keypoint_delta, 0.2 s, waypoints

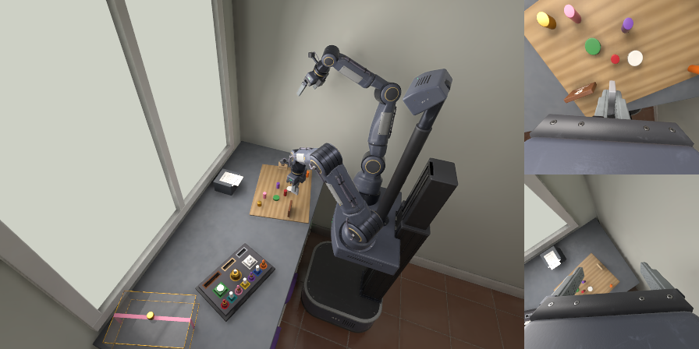R 229 657 1290, -30 88 36, 77 0 64, 105. L 178 1061 993, -1 100 1, 65 0 76, 10. Base. Camera 1169, 0 70 72, 100 0 0

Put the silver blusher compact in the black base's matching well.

R500500500499500500499500500 L473487468490499493509499505 B500500500
